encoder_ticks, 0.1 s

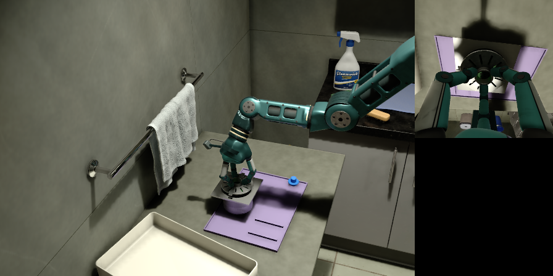R joints -10 33 57 37 -73 112, 574 149 113, 0 0 -100, -30 -95 0, 30, tips 0 -23 152, 20 12 152, -20 12 152. Torso joints 813. Camera -1 1139 1051, 47 -69 -56, -85 -52 -7
1938,2427,2700,2468,1214,3319,30,0,-23,152,20,12,152,-20,12,152,813

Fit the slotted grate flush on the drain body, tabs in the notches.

1937,2426,2690,2467,1229,3320,15,0,-2,141,-7,-3,135,8,-4,134,813
